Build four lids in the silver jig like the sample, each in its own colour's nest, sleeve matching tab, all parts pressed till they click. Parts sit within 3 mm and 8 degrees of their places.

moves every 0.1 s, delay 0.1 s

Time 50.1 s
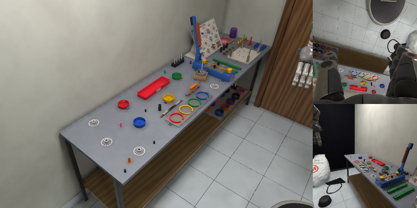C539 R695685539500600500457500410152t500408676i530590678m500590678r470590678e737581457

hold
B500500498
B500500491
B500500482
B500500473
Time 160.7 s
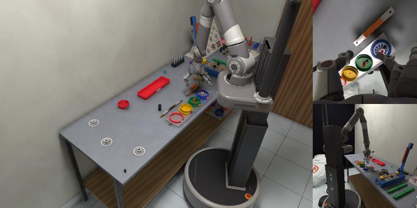C539 R560757627496599511598502521084t500446677i530625657m500553678r470622659e575594593

R470499494499470500500
R471499494499469500500
R470499495499469499500
R470500493499470499500
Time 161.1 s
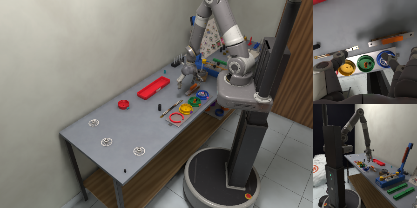C539 R547756624493600507577501564099t500438676i530625657m500560678r470622659e572595592

R470500493499470499500
R470500494499470499500
R470500494499470500500
R469500494500470500500
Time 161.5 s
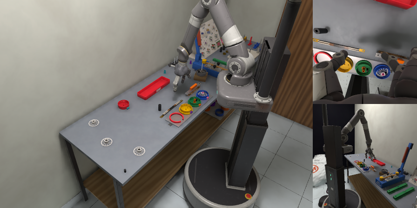C539 R535756622493600503544501590099t500437676i530625657m500560678r470622659e569597593

R469500494500470499500e494507506
R469500493500470499500
R470500494500470500500
R470500494500470500500
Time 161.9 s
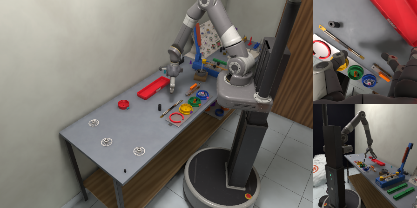C539 R519756618494600499491500600100t500437676i530625657m500560678r470622659e565601596

R470499494501470499500
R469500493501470499500
R469500492501470500500
R470500493501470500500
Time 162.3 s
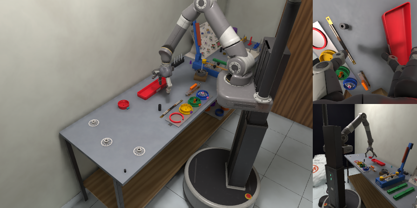C539 R506756615496600498446500584100t500437676i530625657m500560678r470622659e560606598

R470500493501470500500
R469500493501470500500
R469500493501470500500
R470500493501469500500
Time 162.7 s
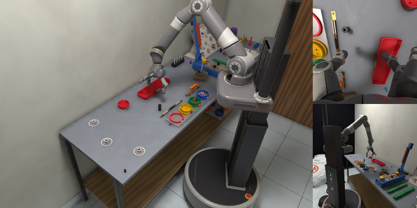C539 R492756612498600498414499550100t500437676i530625657m500560678r470622659e555612600

R471500493501469500500e489516507
R470500493501470500500e489516506
R470500493501470501500e488516503
R470500492501471501500e488516502
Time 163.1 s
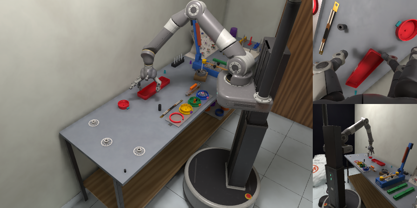C539 R479756608499600498400499504100t500437676i530625657m500560678r470622659e549620602

R473499494501475501500
R473500494501480501500
R460500491501489501500
R446501488
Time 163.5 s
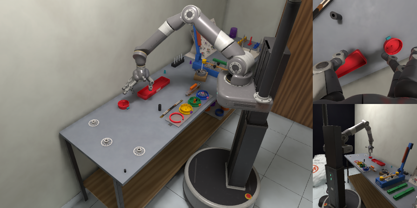C539 R466756605499600499405499469100t500437676i530625657m500560678r470622659e542628601

R443506486
R447510487
R457520490500500501500
R468532494
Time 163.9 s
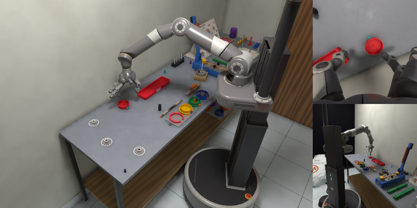C539 R444759600499600499405499468100t500437676i530625657m500560678r470622659e531642594

R482534497
R494527499
R500515501
R501505501
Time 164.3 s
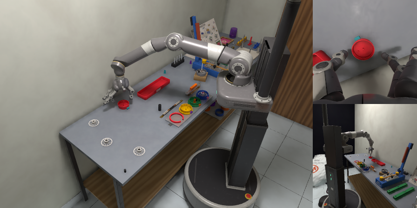C539 R435772598499600499405499468100t500437676i530625657m500560678r470622659e524660589

hold
R500500500
hold
hold
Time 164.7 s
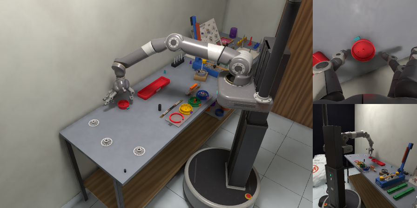C539 R435773598498600499405498468100t500437676i530625657m500560678r470622659e524660589

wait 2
R500507502t500506500m500495500r500503497
R500514504
R500515503m500495500
R500512501m500495500r500503497
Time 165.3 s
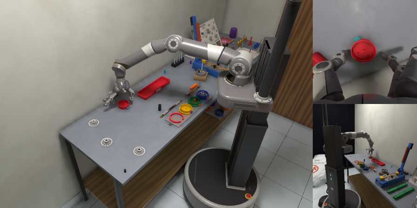C539 R435777599499600499405498468092t500441676i530625657m500556678r470621660e523664589

R500507500m500495500
Rm500495500
R500501500t500502500m500495500
Rt500503500m500495500
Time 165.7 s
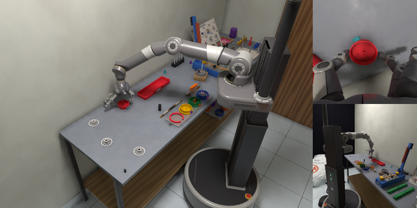C539 R435780599498600499405498468085t500443676i530625657m500551678r470621661e523665589

Rt500504500m500495500
Rt500504500m500495500
Rt500500499m500499500
Rt500503500i500498502m500495500r500503497
Rt500506500i500493506m500489499r500499500
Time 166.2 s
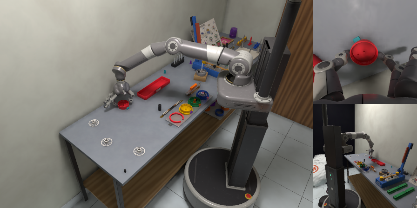C539 R435780599498600499405498468079t500445676i530624657m500547678r470620661e523665589

Rt500509500m500486498r500495504
R500498500i500492506r500494505
R500490500t500511499i500492506m500486498r500495504
R501480499i500492506r500496503
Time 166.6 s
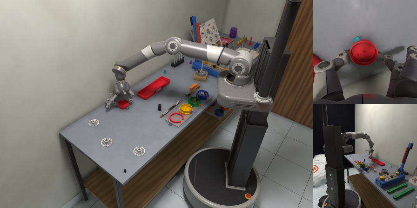C539 R435778599498600499405498468076t500446676i530616664m500545678r470612667e523664589

R504468498i500492505e507472506
R510461497i500492505m500486498r500497502e510463508
R521468493i500492505e515456508
R532479487i500492505e518455509
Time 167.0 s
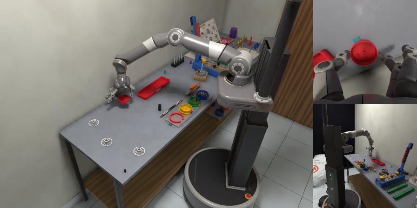C539 R440764597498600500405498468075t500447676i530606671m500545678r470609670e528648592

R539485485i500492505r500499500
R546491483500499499500
R551497480i500496502r500497501
R553499479i500499500r500494503
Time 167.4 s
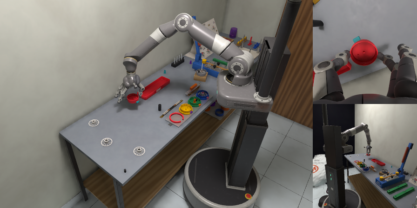C539 R460760590498600500405498468075t500447676i530599675m500545678r470607671e538628594

R554500479i500499500r500493504
R555500480i500499500r500493504
R555500479i500497501r500494503e520473495
R555500479
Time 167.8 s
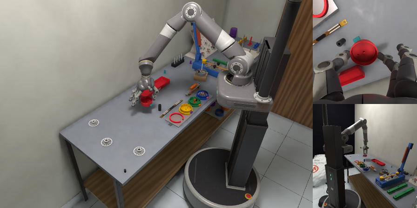C539 R484760581498600500405498468075t500447676i530596676m500545678r470599675e547614592

R555500479499499499500
R555500479r500497501
R555501480
R554503479
